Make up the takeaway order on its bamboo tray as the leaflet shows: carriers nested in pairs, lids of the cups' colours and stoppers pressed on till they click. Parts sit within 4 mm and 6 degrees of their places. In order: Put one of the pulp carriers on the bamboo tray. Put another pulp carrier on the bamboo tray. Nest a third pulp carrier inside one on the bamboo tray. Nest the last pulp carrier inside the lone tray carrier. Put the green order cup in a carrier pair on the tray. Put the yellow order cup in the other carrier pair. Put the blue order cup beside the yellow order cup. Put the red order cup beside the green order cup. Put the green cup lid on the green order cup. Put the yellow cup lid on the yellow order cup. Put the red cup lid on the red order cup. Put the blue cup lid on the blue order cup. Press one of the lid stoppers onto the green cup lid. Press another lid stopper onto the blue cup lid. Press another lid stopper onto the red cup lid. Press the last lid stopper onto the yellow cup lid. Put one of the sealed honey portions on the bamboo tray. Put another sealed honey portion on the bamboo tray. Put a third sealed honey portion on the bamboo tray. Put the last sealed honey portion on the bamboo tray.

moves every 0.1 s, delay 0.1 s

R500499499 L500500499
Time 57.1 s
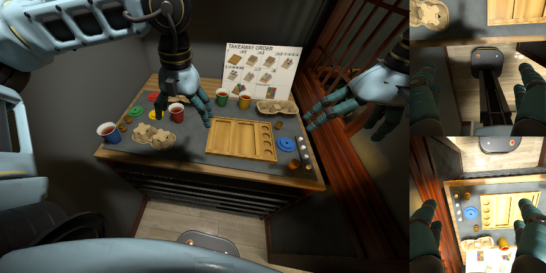C552 R576561301500600500402500521112t519434631i519566631m481566631r481434631e596496228 L485567316500600500598500479112t519566631i519434631m481434631r481566631e412525298 E512552

L504500498499498497500
L510500496496496493500
R499500499 L523500493491490484500
L537501490486484473500
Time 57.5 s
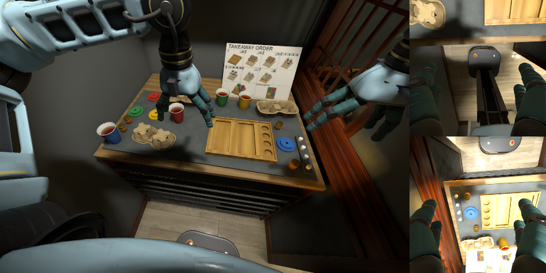C552 R576561301500600500402500521112t519434631i519566631m481566631r481434631e596496228 L488567315507600496598493483112t519566631i519434631m481434631r481566631e411527299 E512552

L549501490480477464500
L557499490476472457500
L558495494473468453500e478533497
L555490498472465452500
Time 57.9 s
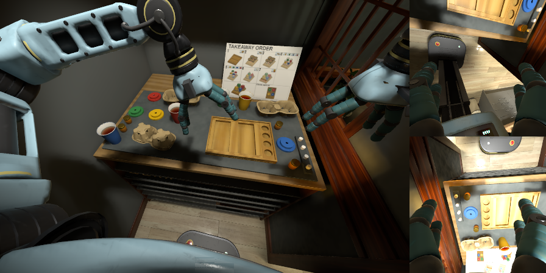C552 R576561301500600500402500521112t519434631i519566631m481566631r481434631e596496228 L506567312549585483587453516112t519566631i519434631m481434631r481566631e407535299 E512552

L547485507471463453500
L537479516470461455500
L524477527469459457500
L512478536468458459500
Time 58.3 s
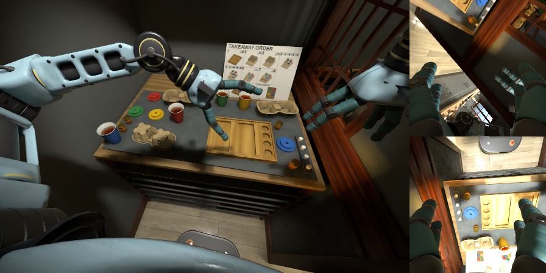C552 R576561301500600500402500521112t519434631i519566631m481566631r481434631e596496228 L521561316588546491541433562112t519566631i519434631m481434631r481566631e400544297 E512552

L499482544468457461500
L487486547469457462500e486477483
L473491550470456464500e490465483
L458498553471453465500
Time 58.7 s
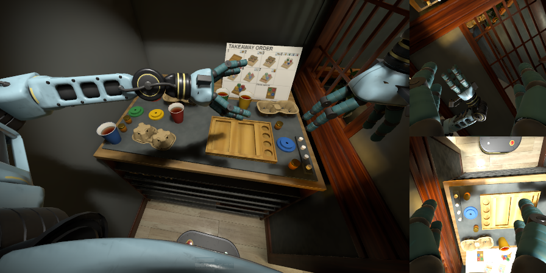C552 R576561301500600500402500521112t519434631i519566631m481566631r481434631e596496228 L520555331596510525482455588112t519566631i519434631m481434631r481566631e395541291 E512552

L444508555472450468500e488491487
L434519553473449472500e489507491
L428526546475450475500e489519493
L425531539476452478500e490522494
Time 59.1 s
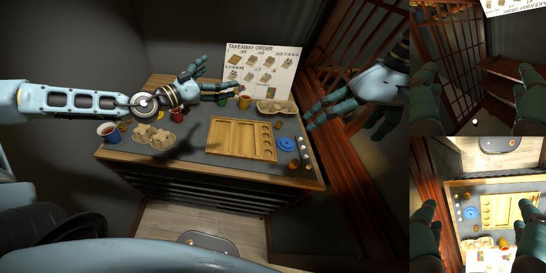C552 R576561301500600500402500521112t519434631i519566631m481566631r481434631e596496228 L501558349571495570430495571112t519566631i519434631m481434631r481566631e392541288 E512552

L425533533478454480500e494518497
L428532528480457482500
L438528522484463485500
L452521516488472489500
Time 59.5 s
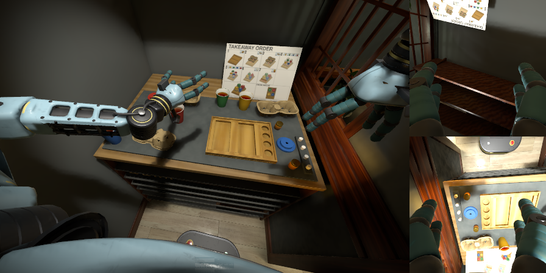C552 R576562301500600500402500521112t519434631i519566631m481566631r481434631e596496228 L478569359532502595408525531112t519566631i519434631m481434631r481566631e390546286 E512552

L468514510492481493500
L483508504496489496500
hold
hold
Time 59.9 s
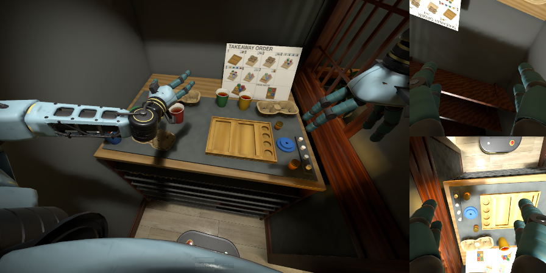C552 R576562301500600500402500521112t519434631i519566631m481566631r481434631e596496228 L470572362517507598406532514112t519566631i519434631m481434631r481566631e390547287 E512552

hold
hold
L500499499
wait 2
L500498498
hold
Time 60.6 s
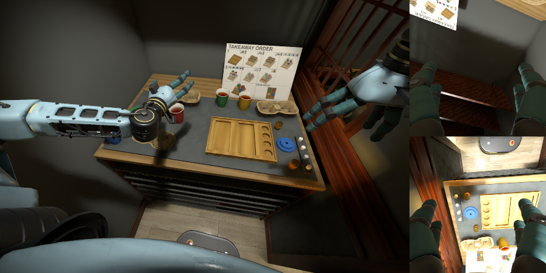C552 R576562301500600500402500521112t519434631i519566631m481566631r481434631e596496228 L469572362516507598406532513112t519566631i519434631m481434631r481566631e390547287 E512552

hold
hold
hold
Le500504500
Le497515498
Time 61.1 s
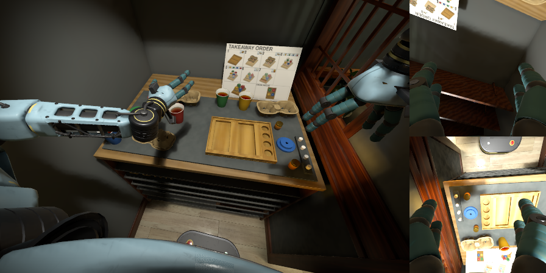C552 R576562301500600500402500521112t519434631i519566631m481566631r481434631e596496228 L469572362516507598406532513112t519566631i519434631m481434631r481566631e390548287 E512552

Re500501501 Le496524496
Le496530494
Le495531493
Le497531493
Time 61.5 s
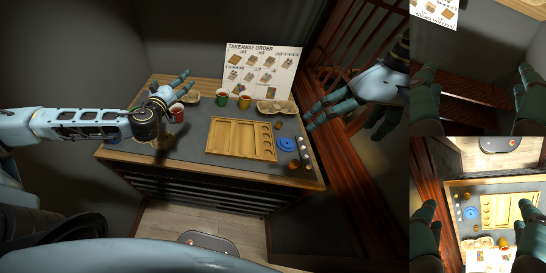C552 R576561301500600500402500521112t519434631i519566631m481566631r481434631e596496228 L470572361516508598406532513112t519566631i519434631m481434631r481566631e389555285 E512552

Le499531493
Le500530493
Le501532492
Le502534491
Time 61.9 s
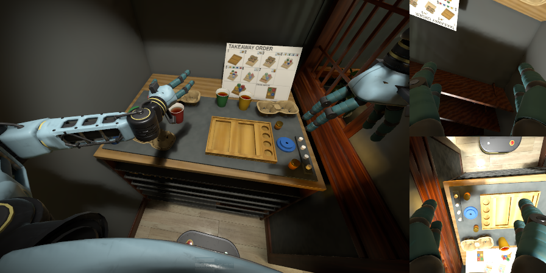C552 R576561301500600500402500521112t519434631i519566631m481566631r481434631e596496228 L470572361516508598406532513112t519566631i519434631m481434631r481566631e388565283 E512552

Le504537490
Le507540488
Le510544486
Le515548484
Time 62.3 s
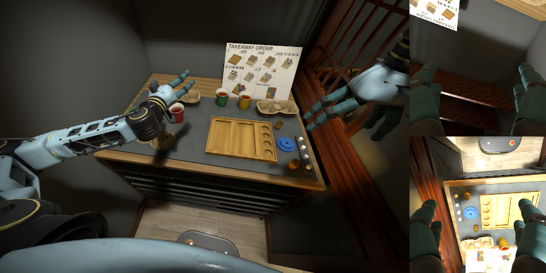C552 R576561301500600500402500521112t519434631i519566631m481566631r481434631e596496228 L470572361517508598406532514112t519566631i519434631m481434631r481566631e389573281 E512552

Le520553482
Le527557479
Le535559476
Le544560473
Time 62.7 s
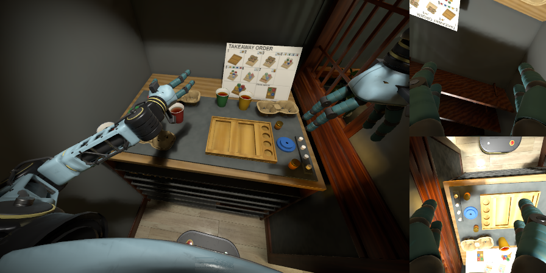C552 R576561301500600500402500521112t519434631i519566631m481566631r481434631e596496228 L470572361517508598406532514112t519566631i519434631m481434631r481566631e397594274 E512552

Le552558470
L498500499e551548473
Le537531481
hold
